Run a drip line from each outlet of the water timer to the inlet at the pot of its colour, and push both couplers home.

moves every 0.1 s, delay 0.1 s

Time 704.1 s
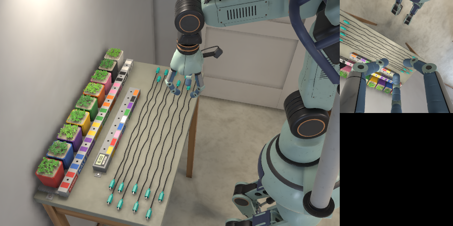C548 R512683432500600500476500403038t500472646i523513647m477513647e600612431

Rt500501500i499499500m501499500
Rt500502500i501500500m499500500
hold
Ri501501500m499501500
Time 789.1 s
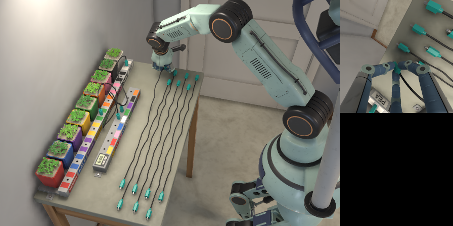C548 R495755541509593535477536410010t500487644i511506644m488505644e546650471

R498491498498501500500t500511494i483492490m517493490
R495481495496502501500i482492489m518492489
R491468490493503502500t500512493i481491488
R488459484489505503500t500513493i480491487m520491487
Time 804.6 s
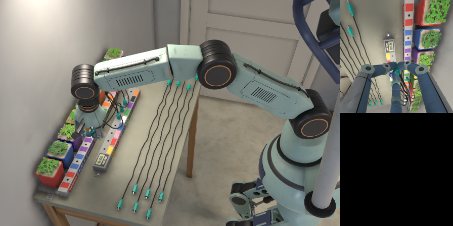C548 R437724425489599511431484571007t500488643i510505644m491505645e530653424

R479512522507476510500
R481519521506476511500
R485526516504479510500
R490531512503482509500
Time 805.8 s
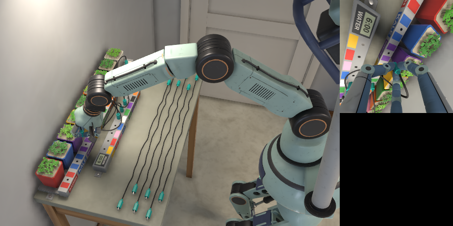C548 R424741438461591510412459525007t500488643i510505644m491505644e530653431

hold
R501510499
R501519499501499501500
R501522499
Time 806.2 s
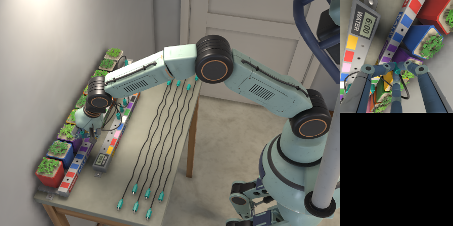C548 R424745437460591511412459524007t500488643i510505644m491506644e529654430

R501520500
R501517500
R500513500
R500513500t500525483i460483459m540481458
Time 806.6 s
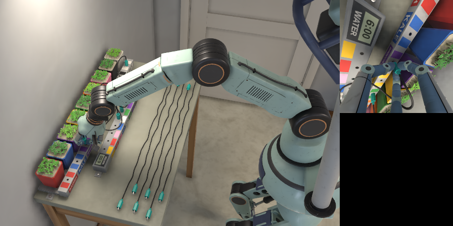C548 R424752437460591511412458524007t500488643i510505644m491506644e528657430

R500517500
R500523500i461483462m539480460
R500526500t500526481i464478463m537477462
R499523500
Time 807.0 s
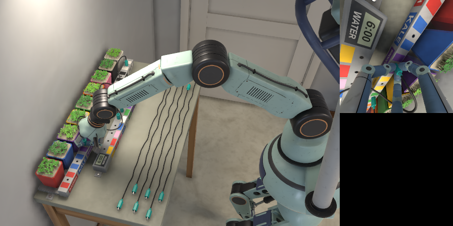C548 R424755437459590511413457524006t500491641i509508644m492509644e527658430

R499518500
R499512500
R499505500
R499502500
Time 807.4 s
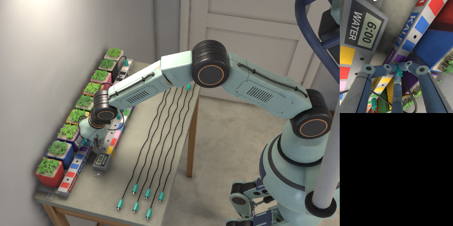C548 R424755437459590511413457524006t500491641i509508644m491508645e527658430

R499500500
R499500500
hold
R500500500
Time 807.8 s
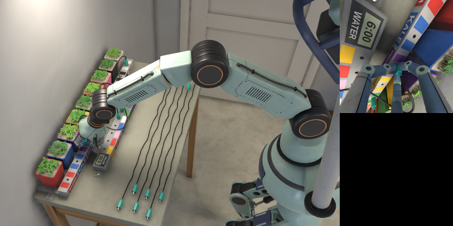C548 R424754437460591511412458524006t500491641i510507644m491508645e527658430

hold
hold
hold
hold
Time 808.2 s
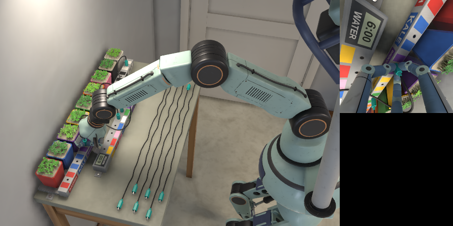C548 R424754437460591511412458524006t500491641i510507644m491508645e527658430

hold
R500501500t500522485i467480470m533479469
Rt500510495i484490490m516490490
R500500500t500499500i501500500m499500500
R500499500t500497500i502501500m498501500
R499498500t500496500i503502500m497502500
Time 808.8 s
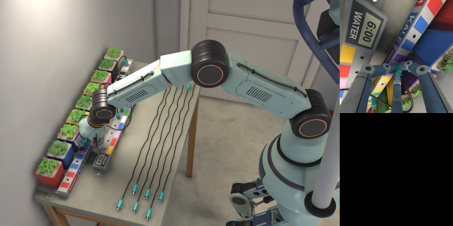C548 R424754437460591511412458524011t500488642i512508645m489509646e527657430

R499495500t500489502i509505500m490505500
R501490500t500485504i510505501m489505501
R502484500t500490503i508503501m491503501
R502480499t500497502
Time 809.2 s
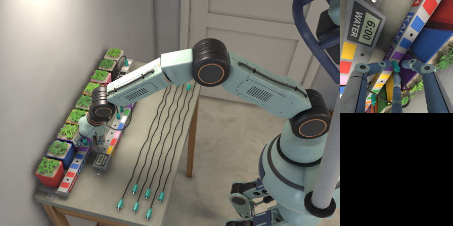C548 R424751437460591511412458524032t500475645i520512646m480513646e528656430

R502477498
R504469496500504498500
R506461492499508496500
R510458484497515493500t500499500
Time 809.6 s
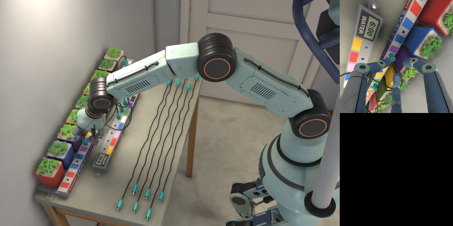C548 R426737435463592512413461529035t500475646i522513646m478513647e532650429

R516462476496521491500
R519471472495524490500
R522478469494525490500
R523486468493524490500
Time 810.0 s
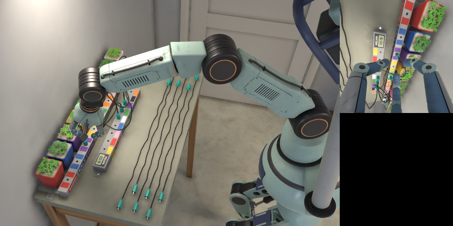C548 R435723424480597515423475559036t500474646i522513646m478513647e533649423

R523492468492524491500
R523498468491524492500
R523501469491524493500
R522505471490524494500
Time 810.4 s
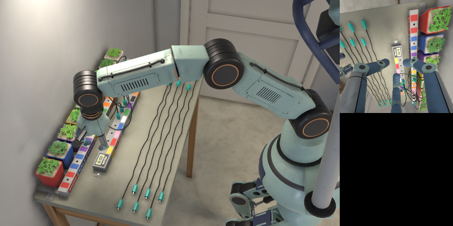C548 R445721410495600506447492585036t500474646i522513646m478513647e534648419

R522508471490524495500
R523513471489524495500
R522518472488524496500
R520524476488524498500
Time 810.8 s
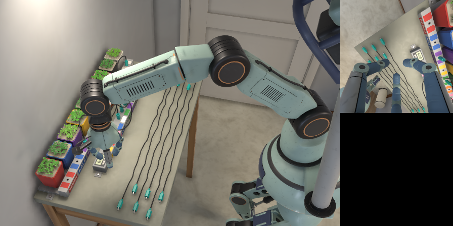C548 R455727397502600491481509598036t500474646i522513646m478513647e537644419

R518530478489524499500
R515536482489523500500
R512541486489522501500
R508538492491517501500
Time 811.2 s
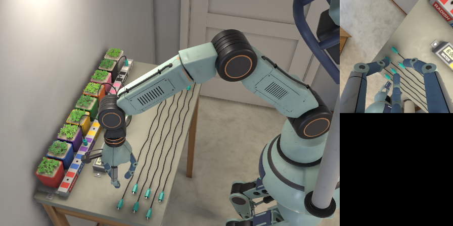C548 R462742388496597475515526595036t500474646i522513646m478513647e540641420

R504530497494511501500
R502523499497506501500
R501516499
R501508499
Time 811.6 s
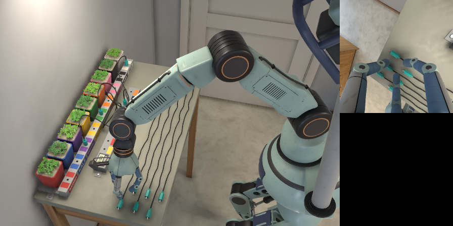C548 R462753387492595470525531592036t500474646i522513646m478513647e538643420

hold
hold
hold
hold
R496506495501500500500t500504500i496498500m504497500
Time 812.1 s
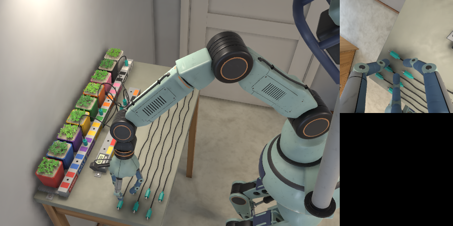C548 R463753387492595470525531592036t500474646i522513646m478513647e538643420

R493512491502501500500
R493516490t500504500m504497500
R494515493501500500500t500504500i496498500m504498500
R497513497501500499500t500501500i499499500m502499499
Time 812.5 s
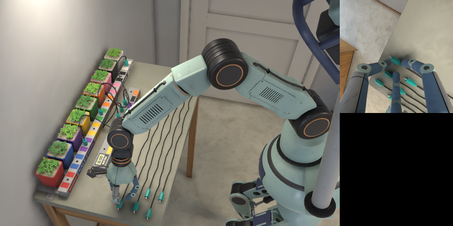C548 R460759384492596472526529592026t500479646i518511646m482510647e534648417

R499509499i499499500m502499499
R500506498t500501500
R499504496t500501500
R499502495501500500500i499500500
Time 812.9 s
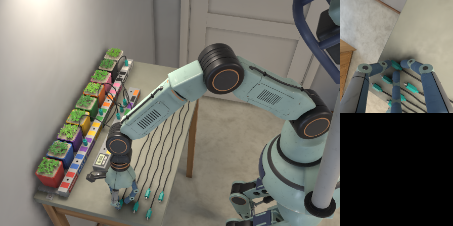C548 R460762383493596473526528592023t500480646i517510646m484509646e533650417

R499502495503500500500
hold
R499501499
hold
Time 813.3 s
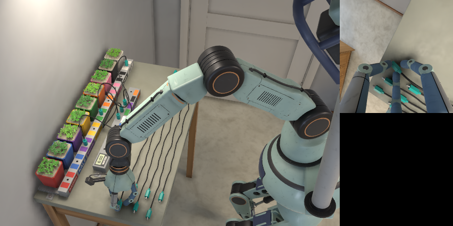C548 R459762381493597475526526593023t500480646i516510646m484509646e532651415

hold
hold
R500501499497500500500t500504498i494496497m507496497
R500501498494500501500
R500501499493500502500m505497498
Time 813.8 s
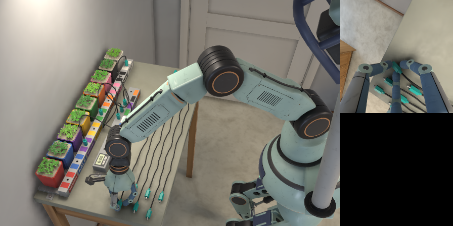C548 R459762381492595471526530592016t500483645i513508645m487507644e532651416

R500500499494500502500t500503499m503498499
R499499499496500501500t500504499i496498498m504498498
R499498500t500504499i494497498m505497498
R501493504t500505499i493496497m507496497
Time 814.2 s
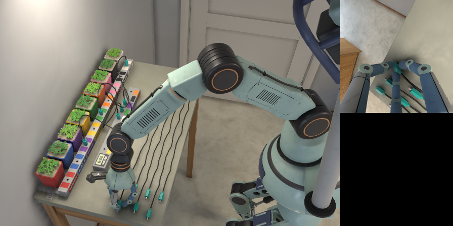C548 R459762380491593465525536590014t500485644i513507644m488506644e532650418

R502487507t500505498i492496496m508496496
R503484509t500506497i490495495m510496495
R503485508t500506497i489495495m511496495
R501490505t500507497i488495494m512495494
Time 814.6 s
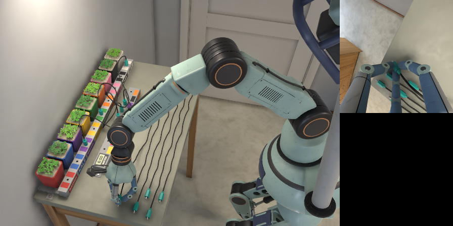C548 R460756384490593465525536590011t500486644i512506644m489505644e535646420

Rt500507497i487495493m512495494
Rt500508496i486494492m513494492
Rt500508496i485493492m515494492
Rt500509496i484493491m516494491
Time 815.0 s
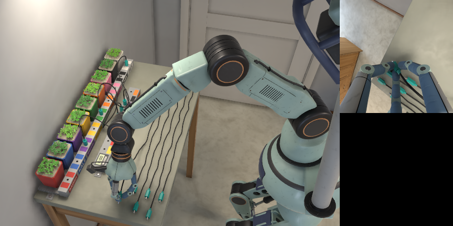C548 R460755384491593465525536590010t500487644i512506644m489505644e536646420

Rt500510495i484493490m517493490
R500495502501499500500i483492490
R500485506502498500500t500511494i481492488m518492489
R500473514504496499500t500512494i481491488m519492488
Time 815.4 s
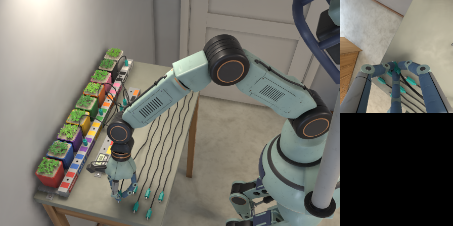C548 R460753385491594466524535590009t500487644i511506644m489505644e536646420

R499462524507493498500t500512493i480491487m520492487
R498456535510491498500t500513493i479490486m521491486
R499457545512489498500t500513492i478490485m522491485
R499463552514488498500t500514492i477489484m523490484
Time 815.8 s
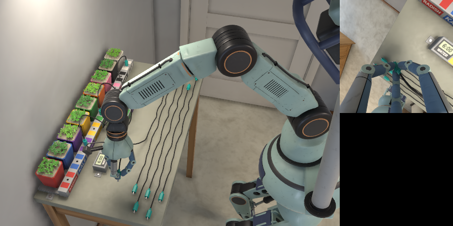C548 R460737397496597476515524596009t500488644i511506644m490505644e540640423

R498470558515487499500i476489483
R498477561515486499500t500515491i475489482m525489483
R499482564516485500500t500516491i474488482m525489482
R499487564516485501500t500516490i474488481m526489481
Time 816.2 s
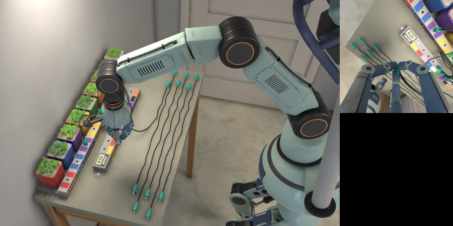C548 R459724426499600500493500600008t500488644i511506644m490505644e543637429

R499491565517485502500t500517490i473487480m527488480
R499496566517485503500t500517489i472487479m528488479
R499500566516485504500t500518489i471487478m529487478
R499503566515486505500t500519488i470486477m529487477
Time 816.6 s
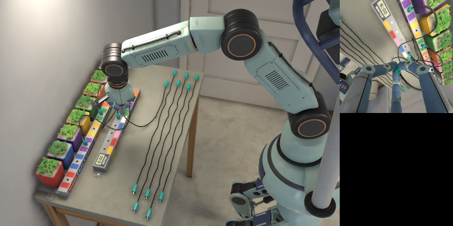C548 R459721452494598519474480594008t500489643i511506644m490506644e545636433

R500508565515486505500i470486476m530486476
R500514564514486505500t500520487i469485474m531486475
R500521562512487506500
R500528555511489506500t500521486i467485473m532485473
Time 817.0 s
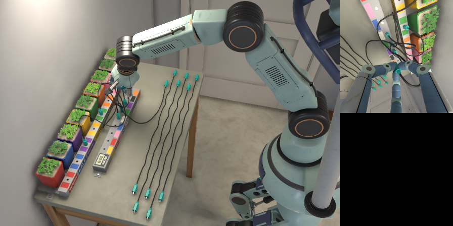C548 R458725480481591536459459581008t500489643i511506644m490506643e548634439

R500533541509491505500t500523484i468481472m531482472
R500534526506494504500t500524483i467481471m532481471
R500528514i467481470m533481470
R500519505t500525482i466481469m534481469
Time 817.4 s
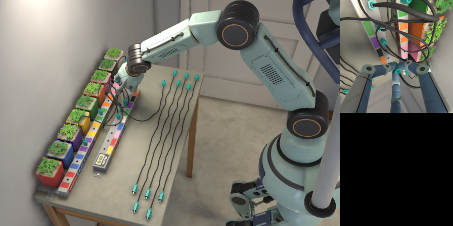C548 R458738496471585543453448572007t500489643i511506644m490505643e546637446

R500509501t500526481i466481468m534481468
Ri465480467m535481467
Rt500527480i464480466m535480466
Ri464480465m536480465
